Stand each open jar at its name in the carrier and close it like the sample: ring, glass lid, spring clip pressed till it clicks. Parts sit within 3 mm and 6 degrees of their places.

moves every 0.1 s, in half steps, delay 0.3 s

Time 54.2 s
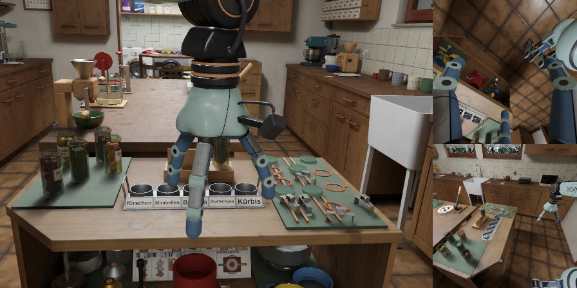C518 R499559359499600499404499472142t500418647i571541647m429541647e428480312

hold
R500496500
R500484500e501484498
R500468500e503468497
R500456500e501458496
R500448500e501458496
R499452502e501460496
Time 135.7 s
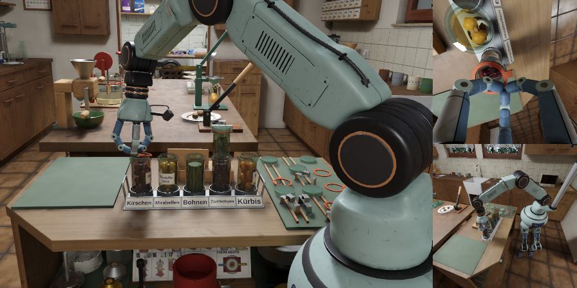C518 R446587475493599486435484425003t500489633i508506632m492504632e502490423

R497508497515500488500
R497508497511500491500t500505497i497495498m501497499
R498504499506500496500t500502499i499498499m500499500
Rt500499500i501501500m499501500
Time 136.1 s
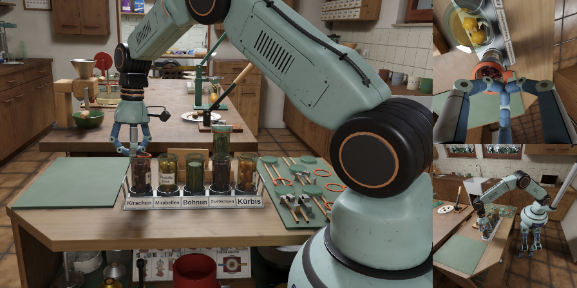C518 R445588474498600492435493425003t500489633i508506632m492504632e500490420

Rt500497500i503502500m497502500
Rt500495500i505503500m495503500
Rm495503500
Rt500498500i503501500
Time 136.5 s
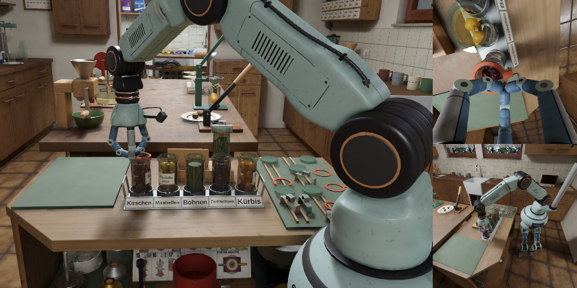C518 R445589474502600497435500424004t500488633i508506632m492505633e499490419

Ri502500500
hold
hold
R506486500501502498500
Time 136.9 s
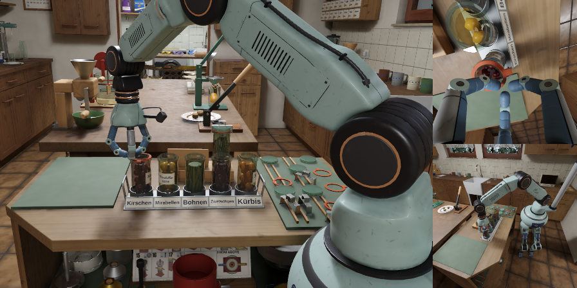C518 R445589474502600497435499424015t500484633i513508632m487508633e499490419

R517472499501508498500i501500500m499500500
R550466502502524501500
R584468507502540501500
R609474509501550498500
R618484508501556498500
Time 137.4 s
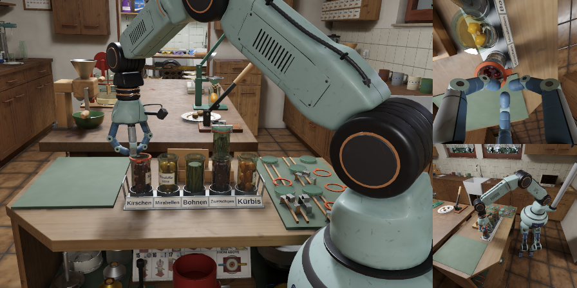C518 R447586474503600498433500426016t500484633i514508632m486508633e500488418

R619492509501558498500
R621496509501558498500
R621500511503556499500
R620502513503556499500
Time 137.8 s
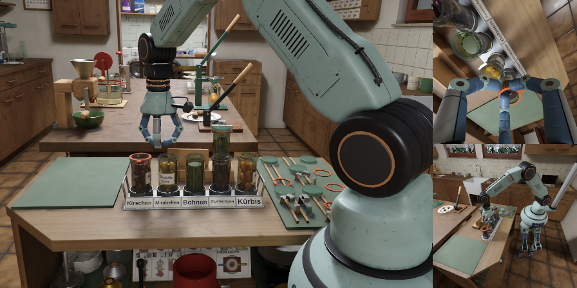C518 R468581475502600498411501454016t500484633i514508632m486508633e511476415

R618504514501558498500
R619508517501558498500
R618512521501558498500
R614516524501556498500
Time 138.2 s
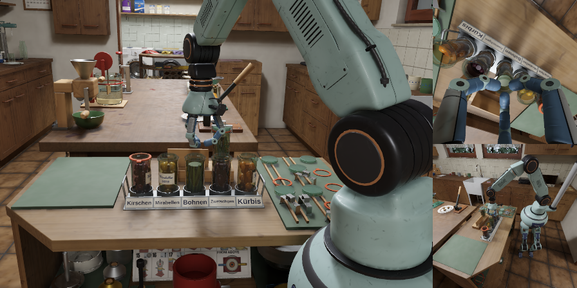C518 R494580478501600499400501495016t500484633i514508632m486508633e523468414

R615520528501556498500
R616522531501558498500
R614524532501558498500
R612528536503556499500
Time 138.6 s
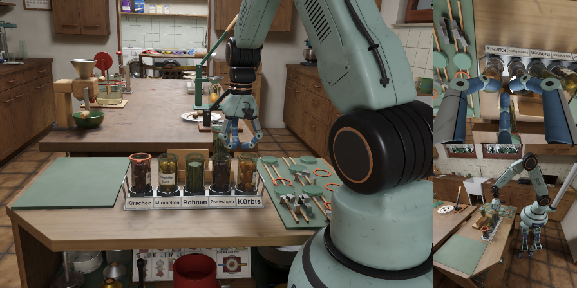C518 R519583482501600499407501538017t500484633i514508632m486508633e533465417

R609530541503554499500
R608534543501554498500
R608536543501556498500
R608536543503556499500
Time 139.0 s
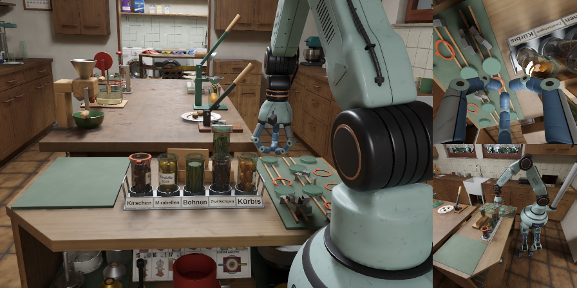C518 R544588489500600499432501573017t500484633i514508632m486508633e544467425

R605536544503554499500
R604536543503552499500
R600536542503552499500
R592534540503548499500
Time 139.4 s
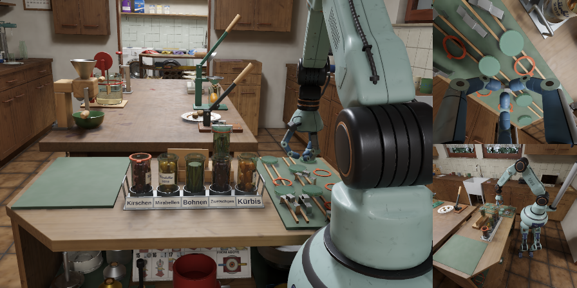C518 R567595498500600499467501595017t500484633i514508632m486508633e556474435

R568524529503536499500
R544514519503522499500
R520506509501510498500
hold
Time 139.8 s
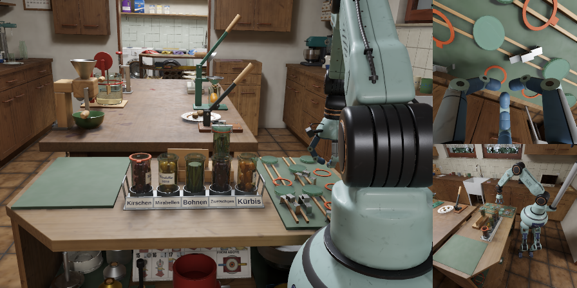C518 R589603507500600500505500600017t500484633i514508632m486508633e569483444

hold
R497500501502500501500
hold
R500500500
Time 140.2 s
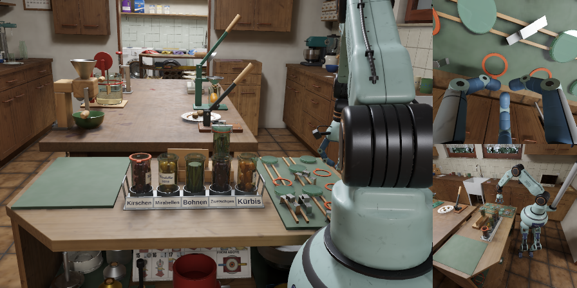C518 R595605509501600500516500599017t500484633i514508632m486508633e572487446

hold
hold
R500514500
R498534499
R498554499497500501500
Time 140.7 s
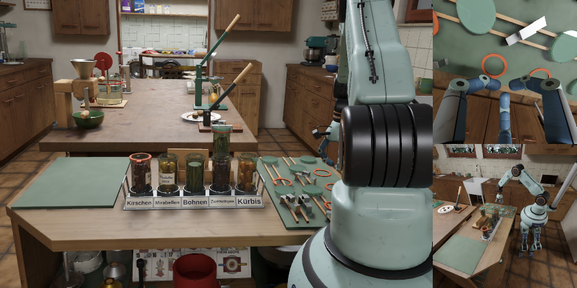C518 R594605510500600501516499599017t500484633i514508632m486508633e572486446

R498564499
R500552500
R501532498
R501514498
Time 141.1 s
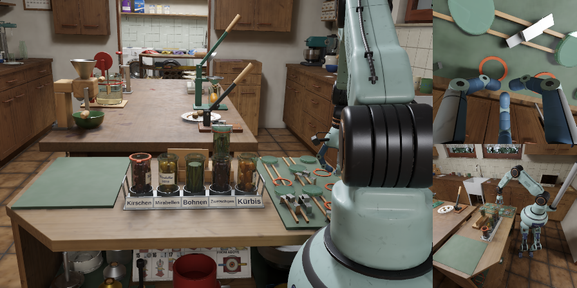C518 R594612509500600500516500599017t500484633i514508632m486508633e573490449

R498506499
hold
Rt500505500i496498500m504498500
R500502500
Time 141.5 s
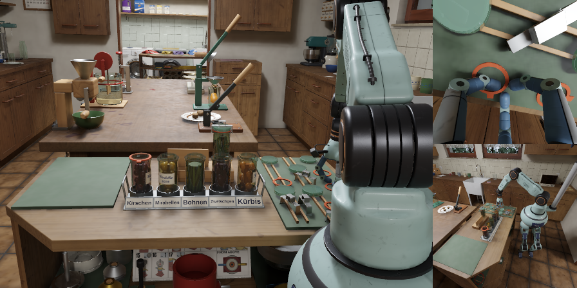C518 R594620509500600499516501599016t500484633i514508632m486508633e574495452

Rt500504500i496498500m504498500
Rt500504500i496498500m504498500
Rt500504500i496498500m504498500
Rt500500499i499500499m501500499
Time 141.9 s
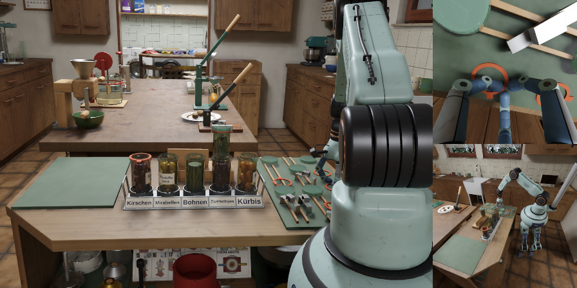C518 R594620509500600500516500599009t500488632i511506632m489506632e574495452

Rt500502498i497498497m503498497
Rt500504497i494496495m506496495
Ri495496496m505496496
hold
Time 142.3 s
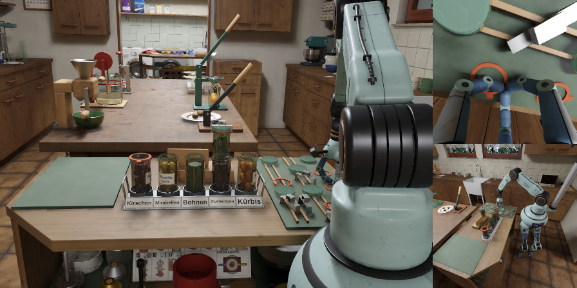C518 R594620509500600500516500599006t500489632i509506633m491506633e574495452

hold
R500492500
R498482499
R491462501500504500500
R477442501501508498500t500505497m503495498
R446430503499520497500
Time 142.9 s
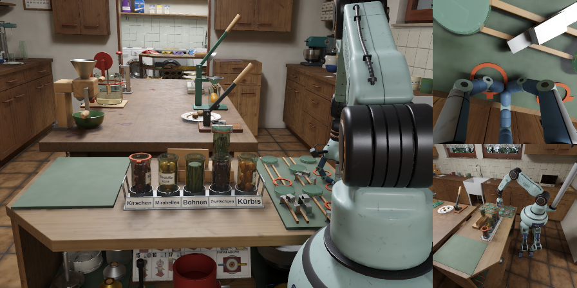C518 R594619509500600499516501599005t500489632i509506632m492506632e574495451

R416424505499530497500
R399424506499536496500
R395426505499538496500t500505496i497495497m502495497
R396432501499540496500
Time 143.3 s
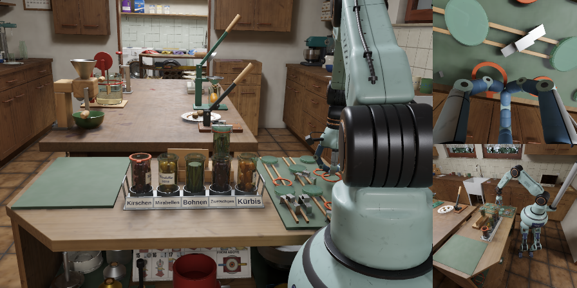C518 R588608509501600500523500597004t500489633i508506632m493506632e569487447

R392434499499542496500
R388444494499542496500
R383452490499544496500
R383462484499544496500
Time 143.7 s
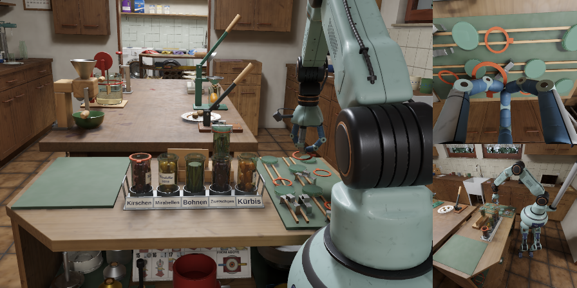C518 R566592510505600499550499587004t500488633i508505632m493505632e555479441

R379472476501546496500t500506496i498496498m501495498
R381486466502548494500
R381494460502548494500
R383498452504548495500
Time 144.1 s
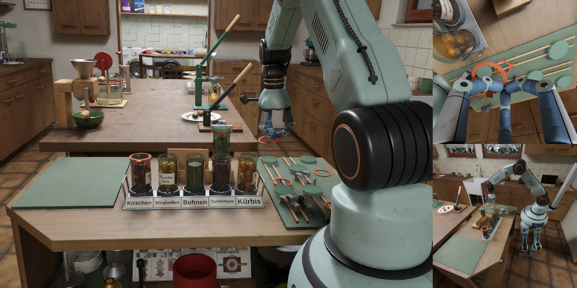C518 R542581508509600497574495567004t500488633i508505632m493505632e542476435

R386500444504548495500
R392502438504548493500
R393502434504550493500
R397500429504550493500t500506495i499495498m500495498
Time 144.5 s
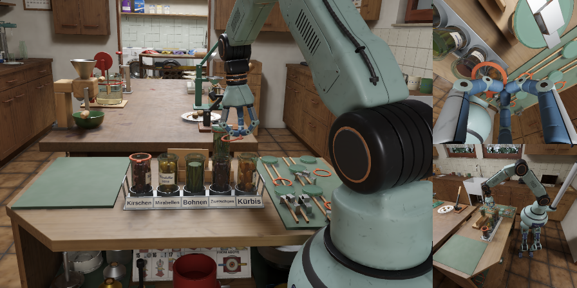C518 R516579500513599496593490536004t500488633i508505632m493505632e529475429

R396500427504550493500
R402500427504546493500
R412502430506542494500
R434502446504534495500
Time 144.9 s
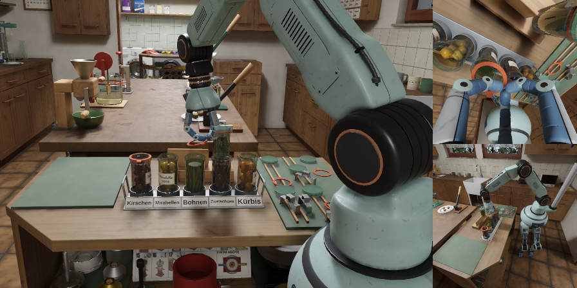C518 R493579485517598494599483500004t500488633i508505632m493505632e518476421

R458500467503522497500
R480500483
R495500496499504502500
R500500500
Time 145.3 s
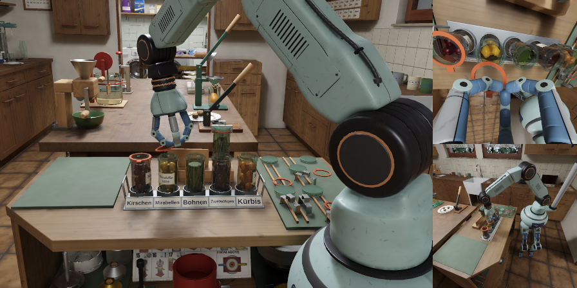C518 R475579471521598493593478470004t500488633i508505632m493505632e509477415

hold
hold
hold
hold
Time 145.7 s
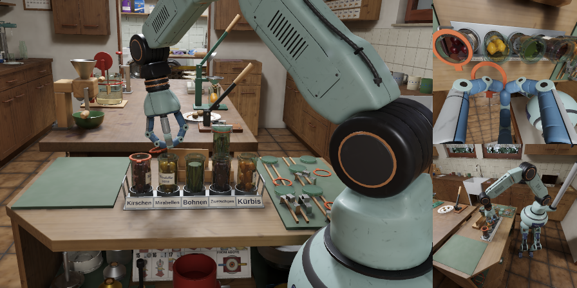C518 R472579469521598492591478465004t500488633i508505632m493505632e508478414

R504506514
R507510530497500501500
R510516546496500501500
R512520553496500501500
R508522539497500501500
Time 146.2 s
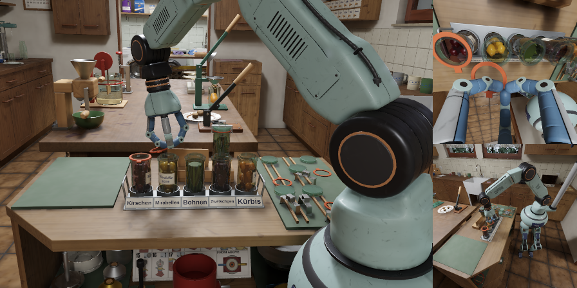C518 R472580471520598492591478465004t500488633i508505632m493505632e508478415

R504522520499500502500
R503516505
R503510499
R503506497
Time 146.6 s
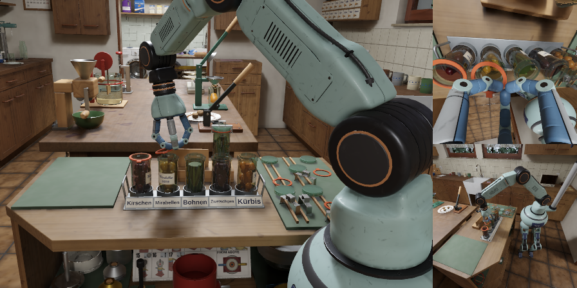C518 R474584480520597489591478466004t500488633i508505632m492505632e508484423

R505502497
R504502499501500504500
R504504499503500510500
R504506499506500515500
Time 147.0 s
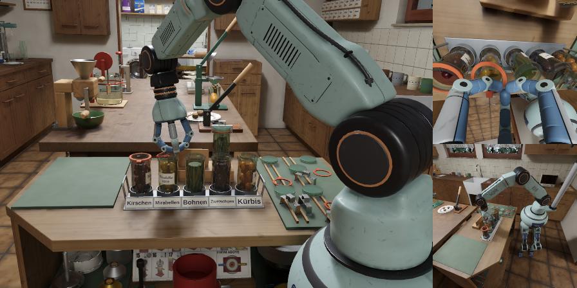C518 R475587480519598489591478466004t500488633i508505632m492505632e508485423

R504508499507500517500
R503508499506500515500
R503506499505500510500t500505496i499497499m500497499
R502502501503500505500t500502499i500499500m500499500
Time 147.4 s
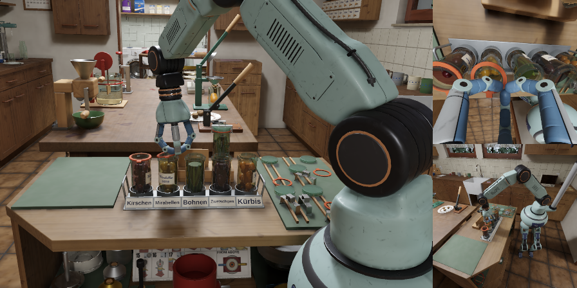C518 R476588480511599492593486465004t500488633i508505632m492505632e510482422

Rt500499500i501501500m499501500
R500500500t500496500i503502500m497502500
Rt500495500i504502500m496502500
Rt500497500i504502500m495502500
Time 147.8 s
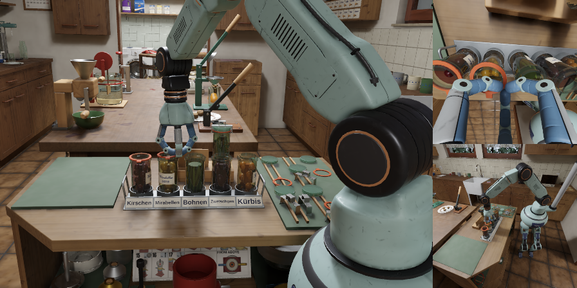C518 R476589480505600495593493465004t500488633i508505632m492505632e512479421

Rm496502501
Ri502501501
hold
hold
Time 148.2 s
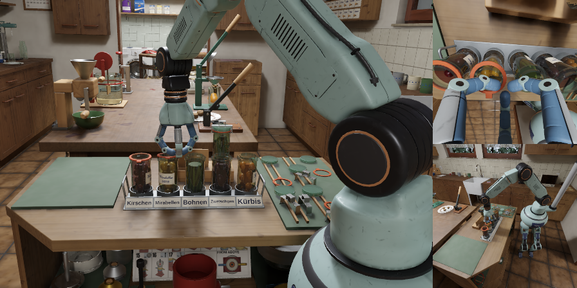C518 R476589479505600495593493465013t500484633i512507632m488507632e512479421

hold
hold
R498502499
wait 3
R497482501499492502500
R495466503501480503500
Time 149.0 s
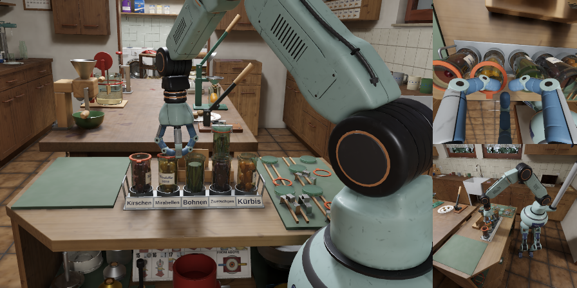C518 R476589479505600495593493465015t500484632i513508633m486508632e512479421

R486460504503448505500
R477462507502414507500
R473466510502400507500
R473472510504402506500
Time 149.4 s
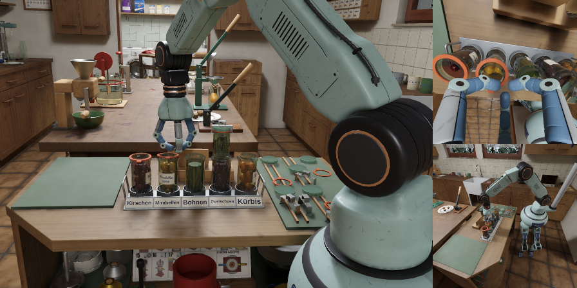C518 R475584480504600496597495476015t500484632i513508633m486508632e513478420

R480480508504424506500
R485486506503450503500
R493494502502476501500
R498500499500492500500
